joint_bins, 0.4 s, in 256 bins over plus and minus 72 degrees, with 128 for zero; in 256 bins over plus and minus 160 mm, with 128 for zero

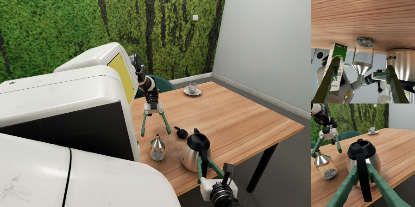R joints 90 -19 -100 66 4 -15 -118, 476 443 849, 25 94 -24, 97 -26 0, 13. L joints -51 111 11 46 -8 106 12, 350 673 837, -15 -87 -47, 99 -17 0, 117. Torso joints 346. Camera 173 86 1361, 25 83 -51, 96 -29 0

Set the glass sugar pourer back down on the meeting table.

128 128 128 128 128 128 128 0 141 127 119 151 126 110 128 206 128
